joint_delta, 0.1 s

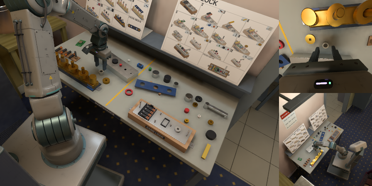R joints -43 32 -42 111 29 48 -1, 517 78 61, 0 0 -100, 24 97 0, 41. Torso joints 486. Base. Camera -171 -319 745, 65 15 -75, 34 -94 11

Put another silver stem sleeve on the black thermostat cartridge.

R503508503502509492493500 B500500500
